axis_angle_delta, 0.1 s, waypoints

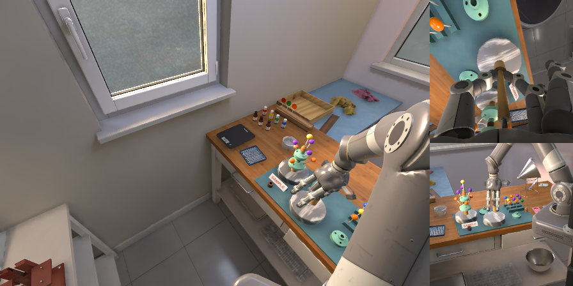R 571 -51 155, -3 4 -100, -53 85 5, 8, tips 0 -19 175, 30 98 176, 0 12 178, -30 95 176. Base. Camera 16 189 872, 66 28 -70, 39 -92 0

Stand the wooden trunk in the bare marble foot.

position: 0.4 0.3 -0.6; rotation: 0.20 -0.07 0.98 1.8; gripper: 0.0; thumb: 0.0 1.0 -0.4; index: 0.0 0.0 0.0; middle: 0.0 -1.6 -0.7; ring: 0.0 0.0 0.0
base: 0.0 0.0 0.0
